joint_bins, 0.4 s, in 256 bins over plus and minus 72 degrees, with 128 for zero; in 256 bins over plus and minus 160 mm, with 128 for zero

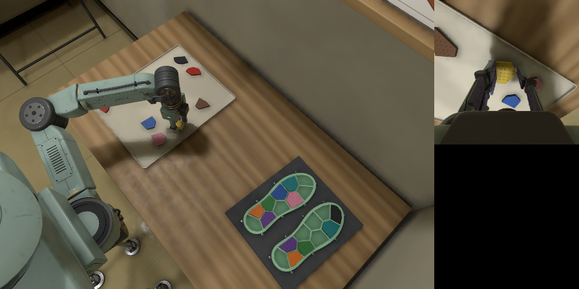R joints -85 101 77 116 -105 -96 26, 608 179 45, 0 0 -100, -86 -50 0, 41. Torso joints 568. Base. Camera 393 -278 962, 27 30 -91, 75 -66 0

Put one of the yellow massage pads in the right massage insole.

143 137 126 132 120 132 93 66 128 128 128 128
